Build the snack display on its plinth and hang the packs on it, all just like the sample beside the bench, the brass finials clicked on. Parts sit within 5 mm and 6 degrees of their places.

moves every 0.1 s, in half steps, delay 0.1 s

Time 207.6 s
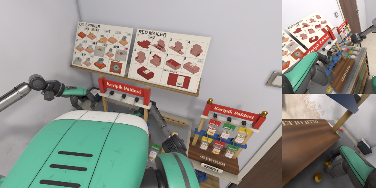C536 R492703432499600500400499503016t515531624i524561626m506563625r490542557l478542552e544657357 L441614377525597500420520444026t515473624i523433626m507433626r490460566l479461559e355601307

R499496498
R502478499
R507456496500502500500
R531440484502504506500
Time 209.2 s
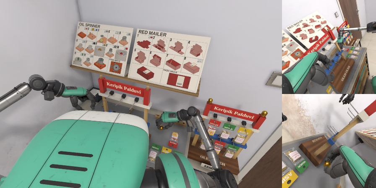C536 R538670399474595517405472512016t515532624i523561625m506563625r490543556l478542551e588661315 L441614377525597500420520444026t515473624i523433626m507433626r490460566l479461559e355601307

R550430430498510507500
R538420435497512505500
R525412441495512504500
R508406451493512501500
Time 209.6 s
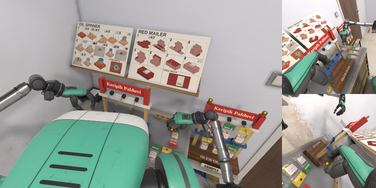C536 R549655384470593520408466519016t515532624i523561625m506563625r490543556l478542551e590662303 L441614376525597500420520444026t515473624i523433626m507433626r490460566l479461559e355601307

R493400461490512498500
R479396476489512496500t500511497m500494497
R470396487489512494500
R459398499489512494500e543394531
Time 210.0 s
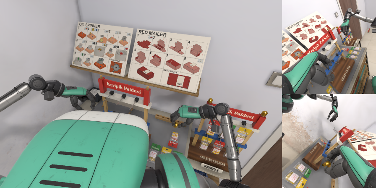C536 R548634375473595518410469529016t515532624i523561625m506563625r490543556l478542551e594655305 L441614376525597500420520444026t515473624i523433626m507433626r490460566l479461559e355601307

R451402508491512492500e541370525
R447406515489510491500e531348518
R443408523489510491500
R443410532492510491500
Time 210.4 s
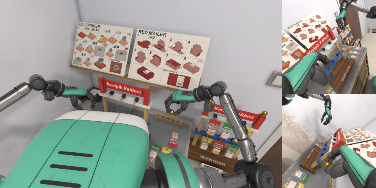C536 R538613376481597512411478539016t515532624i523561625m506563625r490543556l478542551e603627311 L441614377525597500419520444026t515473624i523433626m507433626r490460566l479461559e355601307

R441416539492510491500e466320501
R437420547491510489500
R434426555492508488500
R432436562494508490500
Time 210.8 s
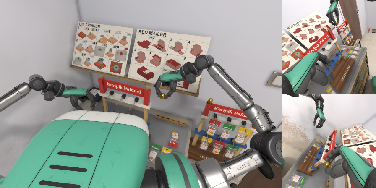C536 R526594383490599505412489547016t515532624i523561625m506563625r490543556l478542551e596587312 L441614376525597500419520444026t515473624i523433626m507433626r490460566l479461559e355601307

R435452562494508490500e416420552
R450484546495506491500e444464549
R471512528499504496500e479498534
R492516512e499506514
